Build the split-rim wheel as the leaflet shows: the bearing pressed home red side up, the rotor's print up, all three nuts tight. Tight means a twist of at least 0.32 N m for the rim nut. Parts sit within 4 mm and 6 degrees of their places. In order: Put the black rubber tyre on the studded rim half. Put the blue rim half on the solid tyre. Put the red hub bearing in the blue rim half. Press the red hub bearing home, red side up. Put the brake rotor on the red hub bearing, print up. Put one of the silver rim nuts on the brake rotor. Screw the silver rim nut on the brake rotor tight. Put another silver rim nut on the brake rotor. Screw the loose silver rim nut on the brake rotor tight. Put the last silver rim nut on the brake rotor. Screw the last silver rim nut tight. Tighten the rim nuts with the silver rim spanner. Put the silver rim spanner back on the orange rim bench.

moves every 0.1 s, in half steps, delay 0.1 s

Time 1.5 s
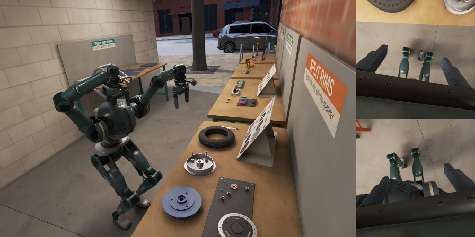C525 R412605520501600499447500415110e347582500 L497617552500600500446500416110e458592610

hold
R500498500 L500498500
R500490500e500490500 L500490500e500490500
R500480500e500478500 L500480500e500478500
R500470500e500468500 L500470500e501468503
R500462500e500462500 L500462500e500462500
R500454500e502458501 L500454500e500460496
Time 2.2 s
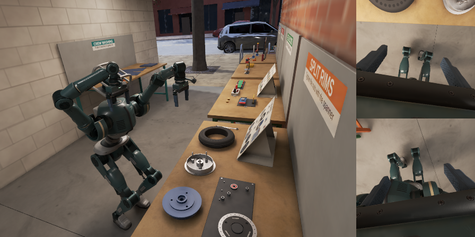C525 R412600520501600499447500415110e347576501 L497612552500600500446500416110e458586610

R500446500e504456502 L500446500e498462490
R500452500e502456501 L500452500e499460493
R500456500e500458500 L500456500e499460497
R500462500e500460500 L500460500e500458500
R500460500e500460500 L500460500e500458500
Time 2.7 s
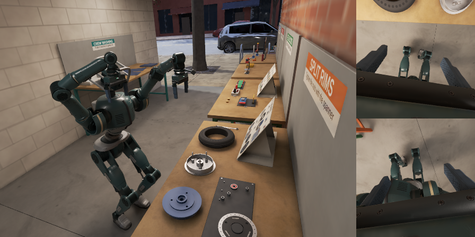C525 R412587520501600499447500415110e347564501 L497599552500600500446500416110e458575608

R500458500e500458500 L500460500e500460500
R500458500e500460500 L500460500e500460500
R500462500e498460499 L500462500e502460501
R500460500e500460500 L500460500e500460500
R500460500e500460500 L500460500e500460500
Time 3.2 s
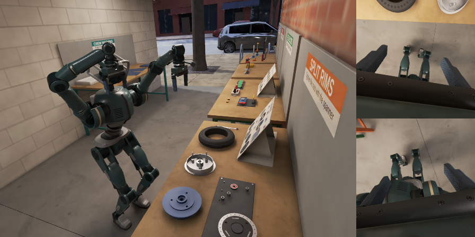C525 R412576520501600499447500415110e347553501 L497588552500600500446500416110e458564608

R500464500e498460499 L500462500e500460500
R500462500e500460500 L500460500e500460500
R500460500e500460500 L500462500e500460500
R500460500e500460500 L500460500e500460500
R500460500e500460500 L500460500e500460500
